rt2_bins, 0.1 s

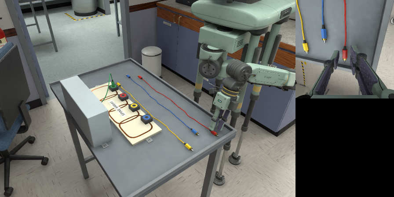R 517 239 878, 30 -4 -95, -95 12 -30, 27. Base. Camera 1191 581 1531, -54 -61 -59, -74 67 -2

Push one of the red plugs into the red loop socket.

0 129 128 124 128 128 128 215 128 128 128
